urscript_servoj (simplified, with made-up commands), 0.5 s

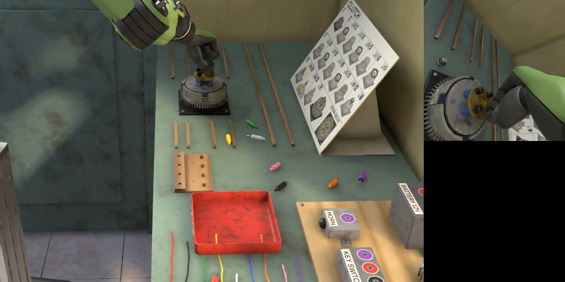R joints -17 45 96 -53 34, 384 -515 109, -10 -42 -90, 95 -31 4, 1, tips 15 35 124, 16 57 125, 6 45 62, -10 43 55. Torso joints 917. Base. Camera -1110 -671 814, 85 8 -53, 11 -99 3
servoj([-0.3001, 0.7924, 1.6671, -0.9245, 0.5951])
rq_move(254)
set_thumb([0.015, 0.035, 0.124])
set_index([0.016, 0.057, 0.125])
set_middle([0.006, 0.045, 0.062])
set_ring([-0.010, 0.043, 0.055])
set_torso([0.917])
set_base([0.000, 0.000, 0.0000])

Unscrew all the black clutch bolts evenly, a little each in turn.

servoj([-0.3033, 0.7981, 1.6742, -0.9291, 0.6009])
rq_move(255)
set_thumb([0.016, 0.043, 0.122])
set_index([0.017, 0.050, 0.123])
set_ring([-0.010, 0.042, 0.056])
